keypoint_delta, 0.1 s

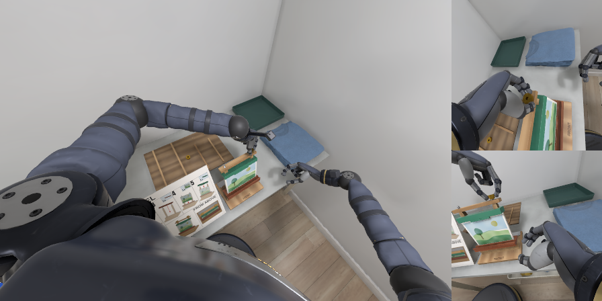R 283 642 297, -74 64 -18, -23 0 97, 25, tips 16 27 124, 23 68 126, 7 67 125, -10 40 66, -22 39 60. L 113 546 385, 11 98 -18, -39 -12 -91, 19, tips 17 -31 124, 24 -64 125, 6 -65 125, -10 -40 60, -21 -40 55. Base. Head 22 55. Camera 1586, 0 82 57, 100 0 0

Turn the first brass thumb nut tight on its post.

R500500500499500504502500495t500500500i500500500m500500500r500500500l500500500 L499500500498504520503496482t499489497i499505499m499506498r500500499l500500499 B500500500 E499500
